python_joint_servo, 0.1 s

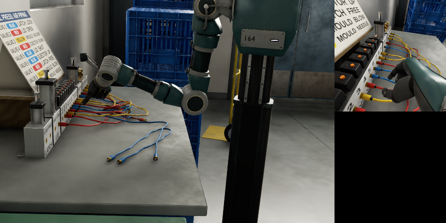R joints -6 4 67 112 -39 -89 103, 79 -622 98, 7 -53 -85, -97 -23 6, 14, tips 16 26 125, 15 66 126, 6 43 74, -10 40 66, -22 39 59. Torso joints 762. Base. Camera 1370 103 492, -92 -28 -28, -31 95 5
arm.servo_j([-0.098, 0.065, 1.175, 1.948, -0.675, -1.557, 1.794])
arm.gripper.move(0.014)
arm.move_thumb(0.016, 0.026, 0.125)
arm.move_index(0.015, 0.066, 0.126)
arm.move_middle(0.006, 0.043, 0.074)
arm.move_ring(-0.010, 0.040, 0.066)
arm.move_little(-0.022, 0.039, 0.059)
torso.move(0.762)
base.move(0.000, 0.000, 0.000)

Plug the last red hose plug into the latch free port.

arm.servo_j([-0.103, 0.052, 1.178, 1.987, -0.677, -1.578, 1.774])
arm.gripper.move(0.012)
arm.move_thumb(0.015, 0.028, 0.125)
arm.move_middle(0.006, 0.044, 0.074)
arm.move_little(-0.021, 0.039, 0.059)
